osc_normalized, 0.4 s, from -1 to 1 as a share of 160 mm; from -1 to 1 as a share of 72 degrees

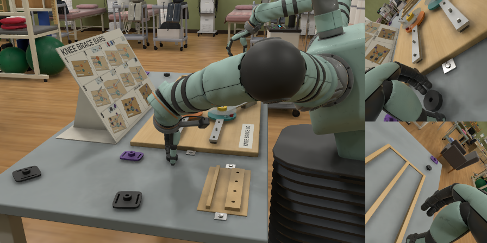R 493 -480 121, 0 0 -100, 100 0 0, 42, tips 13 12 105, 18 67 105, 3 67 105. L 431 307 16, 0 0 -100, -53 85 0, 42, tips 12 -11 105, 20 -67 106, 5 -66 106. Base. Camera 72 1031 432, 38 -85 -37, -91 -41 -1

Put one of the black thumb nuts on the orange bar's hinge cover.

[0.000, 0.000, 0.000, 0.000, 0.000, 0.000, -0.05, 0.000, 0.000, 0.000, 0.000, 0.000, 0.000, 0.000, 0.000, 0.000, -0.003, -0.001, -0.004, 0.000, 0.000, 0.000, 0.23, 0.000, -0.037, 0.000, 0.000, 0.028, 0.000, 0.000, 0.039, 0.000, 0.000, 0.000, 0.000]
